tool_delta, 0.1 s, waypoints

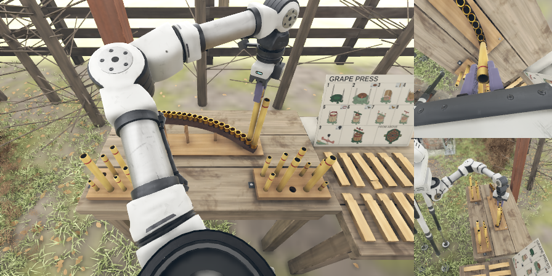R 162 364 493, 1 100 1, 53 -1 85, 19. Base. Head 0 49. Camera 630, 0 75 66, 100 0 0

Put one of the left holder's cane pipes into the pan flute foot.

R500500520500501500481 B500500500 E496500
